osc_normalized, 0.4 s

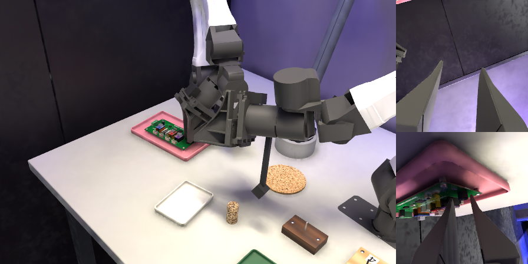R 211 -163 889, 65 -20 -73, 29 96 0, 21. L 303 13 1021, 43 -88 -19, 83 31 46, 46. Camera 703 510 1466, -51 -66 -56, -80 60 1

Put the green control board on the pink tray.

[-0.042, 0.025, 0.157, 0.018, 0.007, 0.001, 0.45, 0.000, 0.000, 0.000, 0.000, 0.000, 0.000, -0.22]
